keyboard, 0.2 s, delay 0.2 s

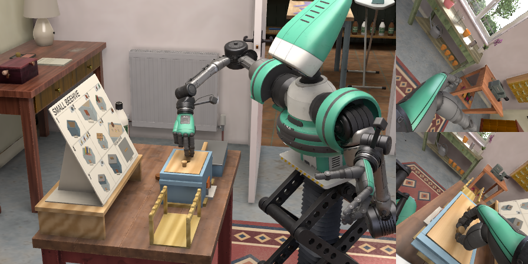R -30 818 1931, 2 100 -2, -4 -2 -100, 9, tips 15 34 124, 24 57 125, 6 58 125, -10 43 56, -22 42 50. L 313 618 1211, -92 17 -36, -40 -39 83, 96, tips 15 12 123, 21 -106 124, 4 -106 125, -13 -107 122, -28 -104 102. Base. Camera 952, 0 36 93, 100 0 0

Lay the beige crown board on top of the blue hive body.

R> d1 f1 w1 x9
